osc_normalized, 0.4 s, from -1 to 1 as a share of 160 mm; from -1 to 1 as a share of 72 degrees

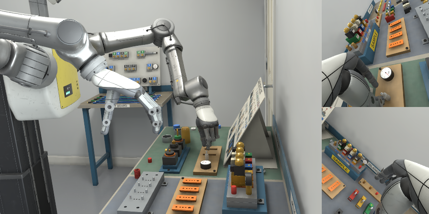R 422 -449 306, 0 0 -100, 100 0 0, 104, tips 9 -10 133, 25 112 135, 7 113 135, -11 113 131. L 614 17 78, 0 0 -100, -34 94 0, 10, tips 15 -32 134, 16 -70 135, 7 -47 80, -11 -43 71. Base. Camera 570 -1200 535, -9 97 -24, 99 8 -8

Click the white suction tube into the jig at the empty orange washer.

[0.000, 0.000, 0.000, 0.000, 0.000, 0.000, -1.00, 0.000, 0.000, 0.000, 0.000, 0.000, 0.000, 0.000, 0.000, 0.000, 0.000, 0.000, 0.000, 0.008, -0.005, -0.103, 0.000, 0.000, 0.000, 0.93, 0.004, -0.039, -0.009, 0.004, 0.028, -0.003, 0.000, 0.000, -0.007, 0.000, 0.000, 0.000, 0.000, 0.000, 0.000]
